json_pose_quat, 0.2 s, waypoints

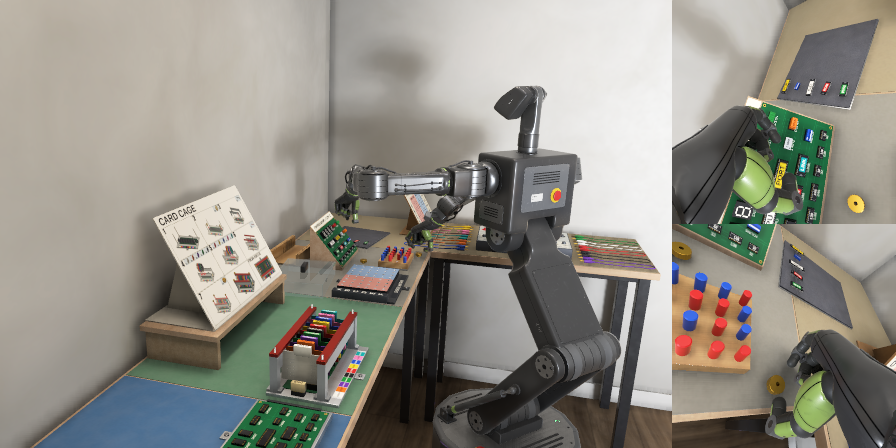R 385 139 22, 0 1 -100, 95 31 0, 26, tips 16 19 106, 16 75 107, 6 44 75, -10 41 66, -21 39 60. L 481 392 140, -3 1 -100, -99 10 3, 26, tips 16 -19 107, 16 -75 107, 6 -43 74, -10 -40 66, -21 -39 60. Base. Camera -1336 1464 702, 84 -47 -26, -48 -88 2
{"right": {"position": [0.385, 0.139, 0.022], "rotation": [0.004, -0.588, -0.808, -0.003], "gripper": 0.026, "thumb": [0.016, 0.019, 0.106], "index": [0.016, 0.075, 0.107], "middle": [0.006, 0.044, 0.075], "ring": [-0.010, 0.041, 0.066], "little": [-0.021, 0.039, 0.060]}, "left": {"position": [0.481, 0.392, 0.140], "rotation": [0.008, 0.672, -0.740, -0.012], "gripper": 0.026, "thumb": [0.016, -0.019, 0.107], "index": [0.016, -0.075, 0.107], "middle": [0.006, -0.043, 0.074], "ring": [-0.010, -0.040, 0.066], "little": [-0.021, -0.039, 0.060]}, "base": [0.000, 0.000, 0.000]}

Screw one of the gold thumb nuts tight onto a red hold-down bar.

{"right": {"position": [0.385, 0.138, 0.020], "gripper": 0.025, "thumb": [0.017, 0.021, 0.106], "index": [0.017, 0.073, 0.108], "middle": [0.007, 0.044, 0.075]}, "left": {"gripper": 0.025, "ring": [-0.010, -0.040, 0.065], "little": [-0.021, -0.039, 0.059]}}
